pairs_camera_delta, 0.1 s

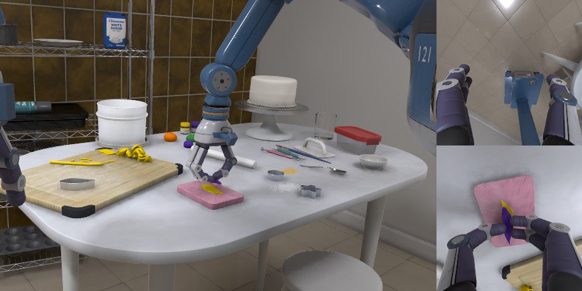R -16 82 1033, -7 97 24, -83 8 -56, 6, tips 0 -14 130, 12 10 130, -12 9 131. L -229 72 421, -6 97 25, 8 -25 97, 126, tips 0 75 145, 12 -74 147, -12 -74 147. Camera 1131, 6 -97 -25

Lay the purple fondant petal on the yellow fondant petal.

R: position x=-2 y=+10 z=+4 rotation rx=+0.1 ry=+0.0 rz=+0.0 grip=-1 thumb thumb_x=+0 thumb_y=+0 thumb_z=+0 index index_x=+0 index_y=+0 index_z=-1 middle middle_x=+0 middle_y=+0 middle_z=+0 | L: position x=+0 y=+0 z=+0 rotation rx=+0.0 ry=+0.0 rz=+0.1
